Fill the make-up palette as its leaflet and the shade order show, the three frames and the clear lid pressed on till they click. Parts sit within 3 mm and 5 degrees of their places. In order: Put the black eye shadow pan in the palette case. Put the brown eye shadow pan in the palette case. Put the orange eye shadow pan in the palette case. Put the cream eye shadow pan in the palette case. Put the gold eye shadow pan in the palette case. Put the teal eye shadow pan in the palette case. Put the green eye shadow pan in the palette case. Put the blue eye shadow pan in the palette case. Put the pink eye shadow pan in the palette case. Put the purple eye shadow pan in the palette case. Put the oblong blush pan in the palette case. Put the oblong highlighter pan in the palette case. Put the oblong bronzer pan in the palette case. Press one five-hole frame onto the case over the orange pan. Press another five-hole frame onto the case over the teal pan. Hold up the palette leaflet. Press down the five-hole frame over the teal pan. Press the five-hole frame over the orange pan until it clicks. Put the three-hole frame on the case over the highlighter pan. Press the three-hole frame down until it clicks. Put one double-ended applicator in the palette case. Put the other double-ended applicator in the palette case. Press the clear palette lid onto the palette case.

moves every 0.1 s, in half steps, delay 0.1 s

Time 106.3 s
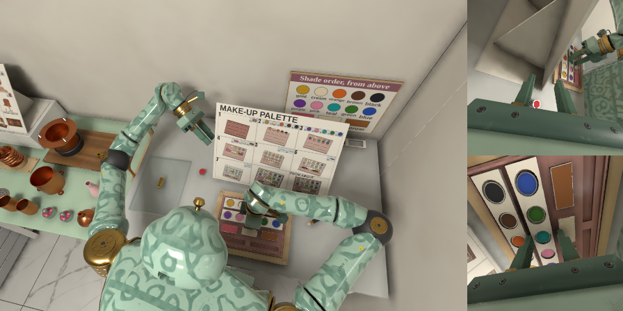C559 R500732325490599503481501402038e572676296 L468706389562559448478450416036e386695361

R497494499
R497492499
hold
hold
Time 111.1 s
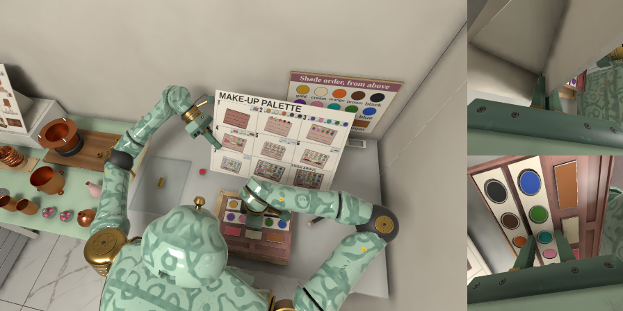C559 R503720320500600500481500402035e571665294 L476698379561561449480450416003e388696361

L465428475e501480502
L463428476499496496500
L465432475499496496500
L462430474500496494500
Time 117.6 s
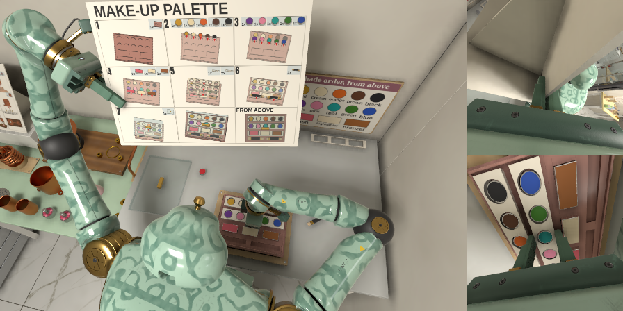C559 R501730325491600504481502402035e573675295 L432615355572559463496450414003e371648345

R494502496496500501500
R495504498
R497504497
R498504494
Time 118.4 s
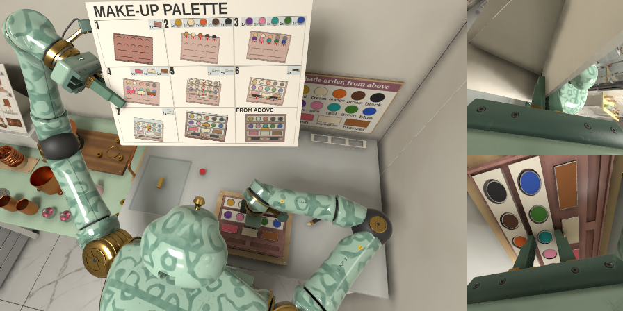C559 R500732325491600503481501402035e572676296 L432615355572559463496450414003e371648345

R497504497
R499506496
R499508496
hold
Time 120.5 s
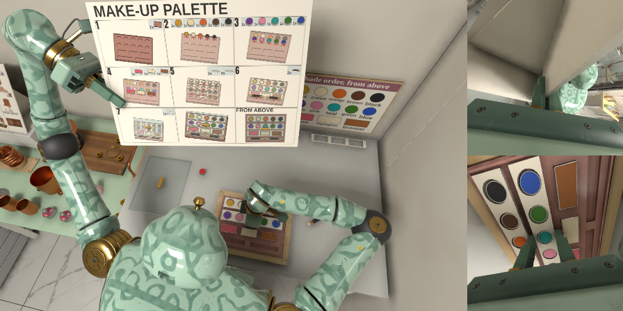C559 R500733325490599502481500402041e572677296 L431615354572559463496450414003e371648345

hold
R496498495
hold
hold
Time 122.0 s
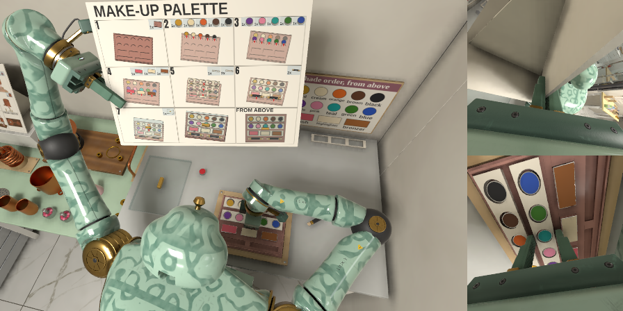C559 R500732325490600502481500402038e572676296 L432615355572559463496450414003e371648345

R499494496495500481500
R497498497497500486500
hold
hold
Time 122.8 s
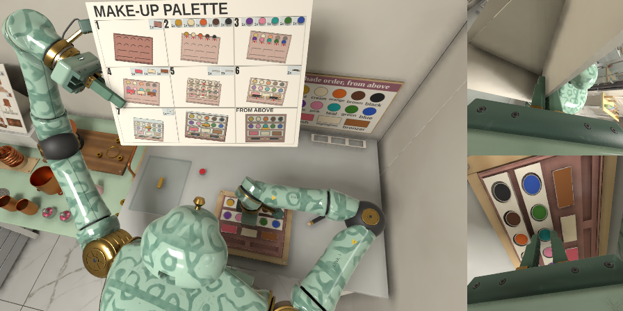C559 R500731325500600500481500402020e567672299 L432615354572559463496450414003e371648345

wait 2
R499508496
R499514496
R499514496
R497514497
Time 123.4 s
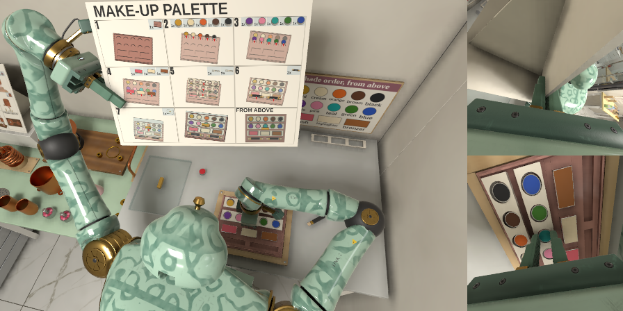C559 R500732325500600500481500402020e568672300 L432615354572559463496450414003e371648345

R497518497
R497524497
R497526497
R497524497
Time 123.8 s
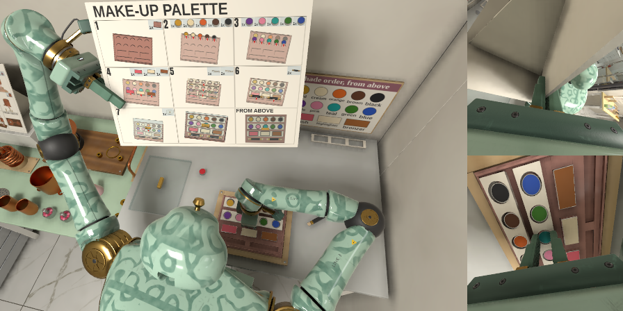C559 R500733325501600501481501402020e568673300 L431615354572559463496450413003e371648345

R497512497
R497498497
R498490505 L502500495
R499488515
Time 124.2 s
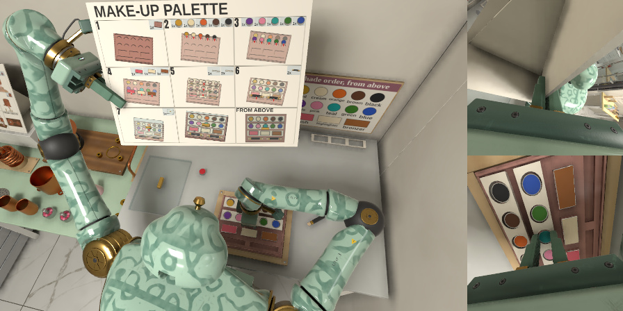C559 R500732326500600500481500402020e567673300 L432616355572559463496450414003e371648345

R503492531
R508498544
R507504542
R504508528
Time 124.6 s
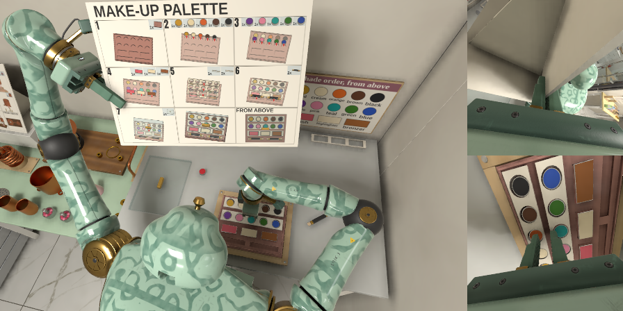C559 R502731335500600499481499402020e566671301 L432615355572559463496450414003e371648345

R501510513
R498512501
R499510496
hold
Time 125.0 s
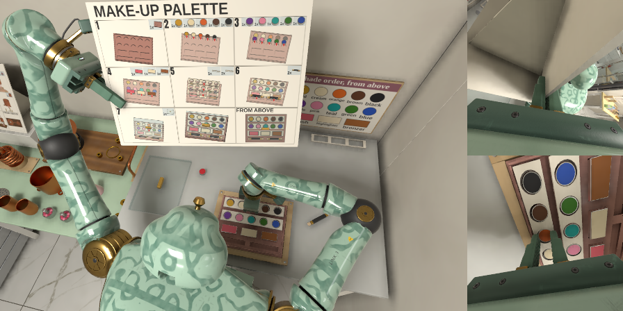C559 R502733337500600500481500402020e566672301 L432615354572559463496450414003e371648345

R498504494
R497504493
hold
R496506491
hold
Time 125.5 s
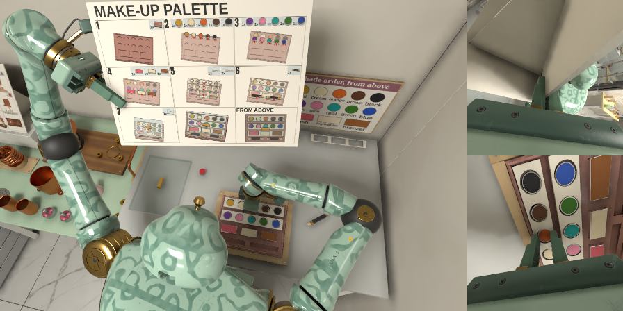C559 R502733337500600501481501402020e566672301 L432615355572559463496450414003e371648345

hold
R498508494
R498512494
R498520494
R498526494
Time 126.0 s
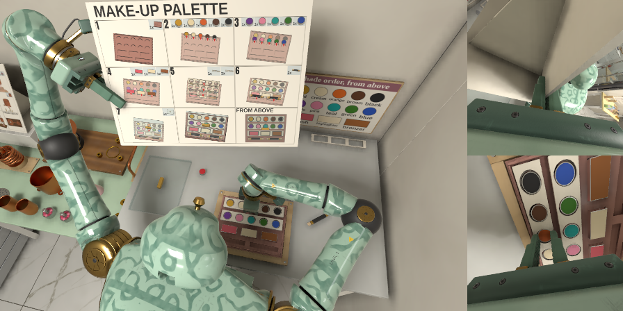C559 R502733336500600501481501402020e566672301 L432615354572559463496450414003e371648345

R498528494
R498526494
R498512494
R498498494
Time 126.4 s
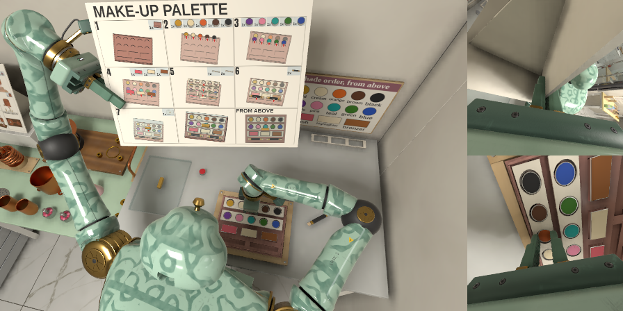C559 R502733336501600501481501402020e566672301 L432615354572559463496450414003e371648346

R498484494
R498472494
R498480494
R499494496
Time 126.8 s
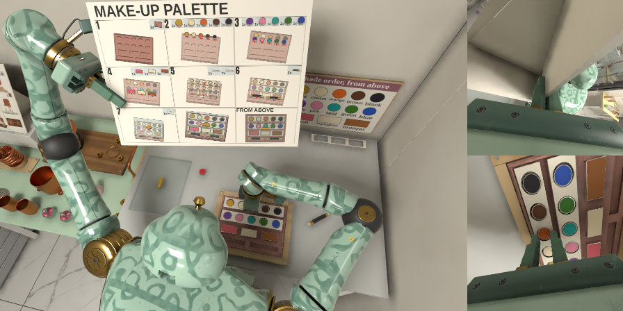C559 R502729336500600500481500402020e566670301 L432615354572559463496450414003e371648345

hold
hold
R499510498
R499520498
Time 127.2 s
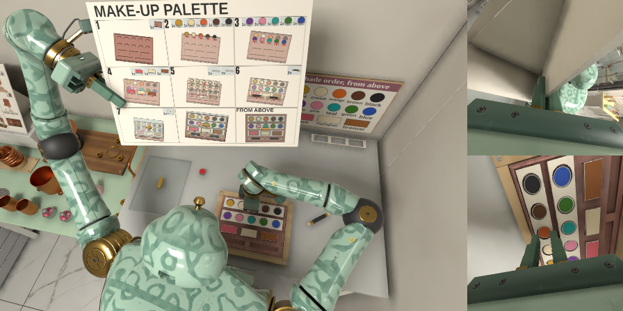C559 R502729336500600500481500402020e566670300 L432615354572559463496450414003e371648345

R499522498
R499518498
R499512496
R498508494
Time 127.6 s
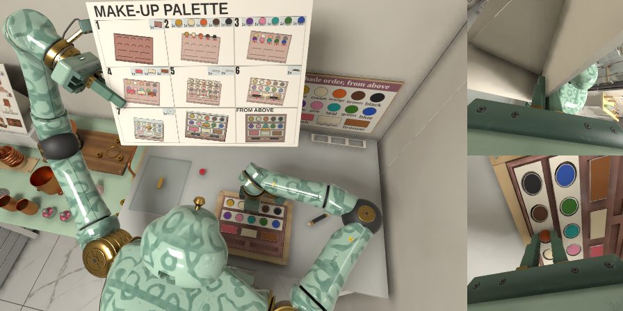C559 R503732337500600500481500402020e566672301 L432615355572559463496450414003e371648345

hold
R498508494
R498508494500498500500
R497508493
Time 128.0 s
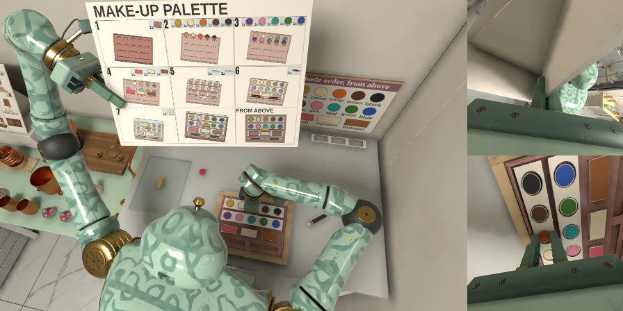C559 R502733336500600500481500402020e566672301 L432615354572559463496450414003e371648345

hold
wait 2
R498510494
R498514494
R498520494
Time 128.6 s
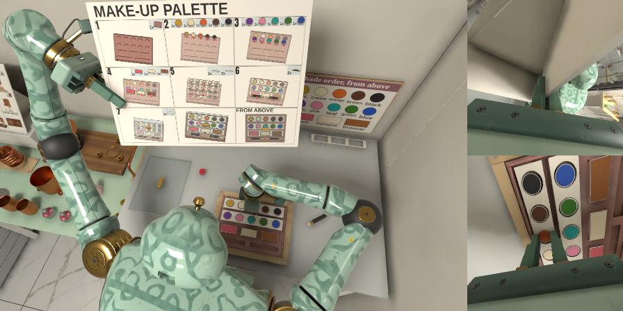C559 R502733336500600501482501402020e566672301 L432615354572559463496450414003e371648345

R499526496
R499528496
R499526496
R499512496
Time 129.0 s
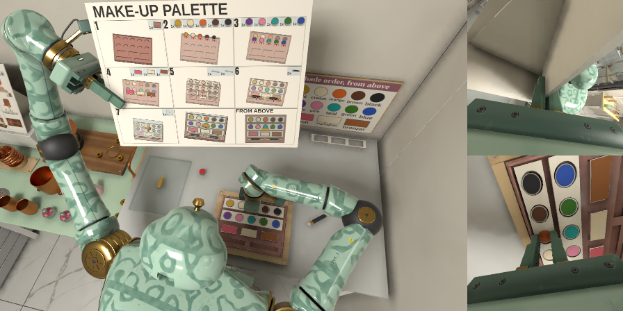C559 R502733336500600501482501402020e566672301 L431615354572559463496450413003e371648346

R498498494
R498484494
R498470494
R498478494
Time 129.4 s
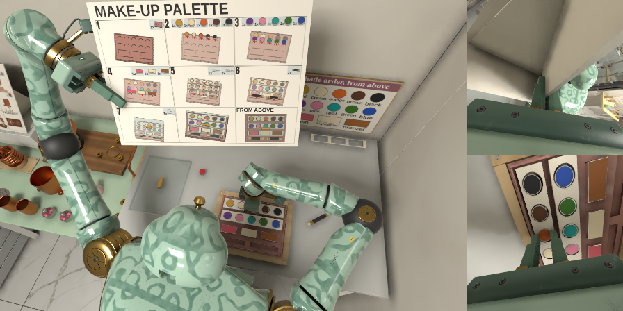C559 R503730336501600500482500402020e566671301 L432615355572559463496450414003e371648345

R497492497
hold
hold
R501494497
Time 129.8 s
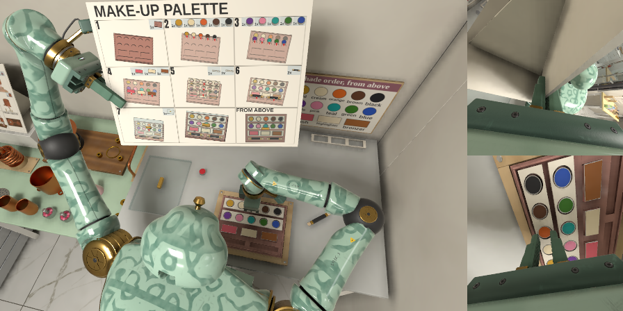C559 R502728336500600500482500402020e566669300 L432615355572559463496450414003e371648345

R504484499
R513476501
R521474505498500501494
R524476506
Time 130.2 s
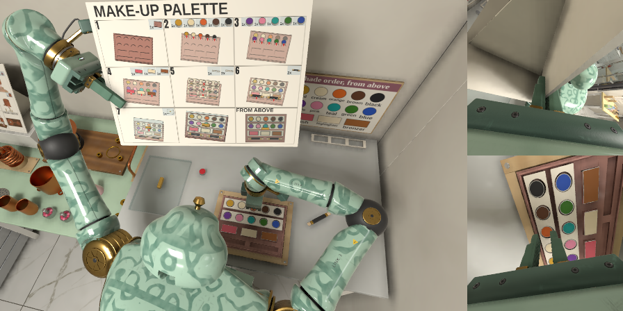C559 R506723337500600500482500402014e567666298 L432615354572559463496450414003e371648345

R523482504500500500500
R519488504
R511492500
hold
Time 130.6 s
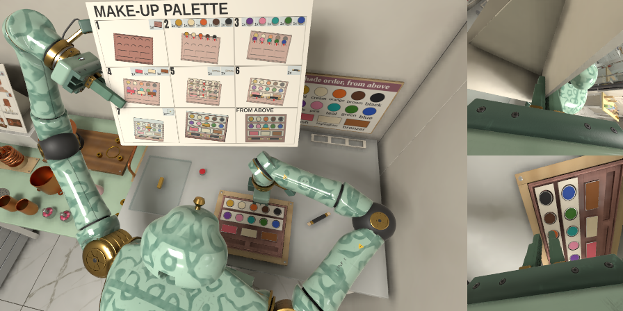C559 R510720339500600500482500402014e569664296 L432615354572559463496450414003e371648345

R499500498
hold
hold
B500500501
B500500511
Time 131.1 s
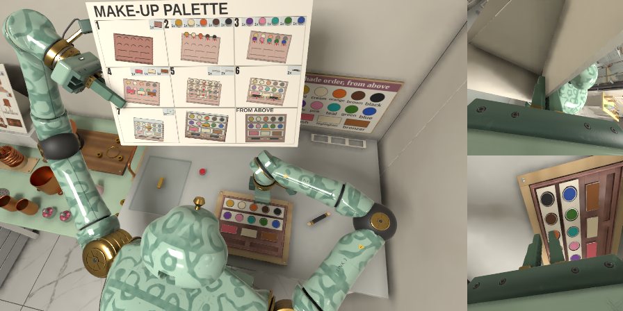C559 R510720339500600500482500402014e569664295 L432615354572559463496450414003e371648345

B499500528
B499501542
B499501547
B499501542
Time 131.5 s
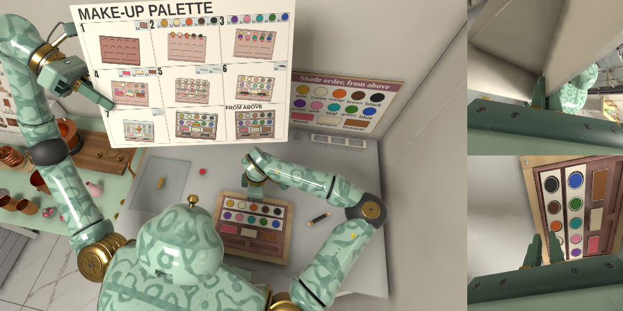C559 R500720344500600500491500400014e562664308 L420615352575559469504450414003e359648336

B499500527
hold
hold
hold
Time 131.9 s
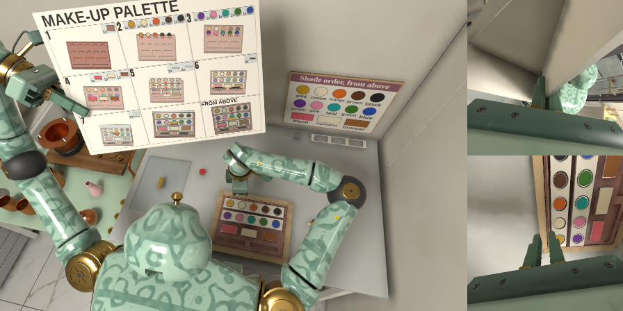C559 R493720347501600500498500400014e558664313 L413615349577559475510450414003e355648331

hold
hold
hold
hold
